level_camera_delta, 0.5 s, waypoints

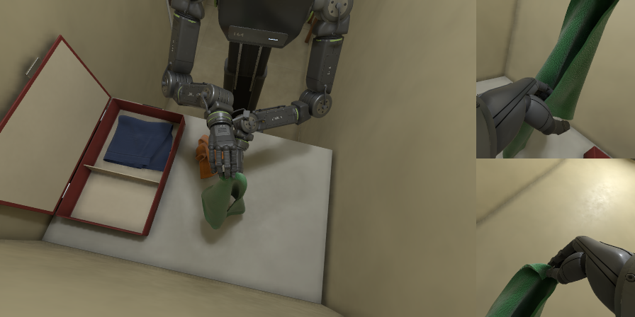R 37 549 169, 11 53 -84, 7 -85 -53, 1, tips 14 32 105, 19 45 106, 4 46 107, -10 38 102, -23 40 92. L 13 757 215, -76 41 -51, -56 0 83, 40, tips 13 -13 105, 18 -66 105, 3 -65 105, -10 -65 102, -23 -67 92. Base. Camera 1097, 9 93 35, 99 -10 0

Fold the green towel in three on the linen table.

R500500500500500500499t504536479i496475487m500487493r500499500l500500500 L500500500500500500499t500500500i500500500m500501500r500500500l500500500 B500500500
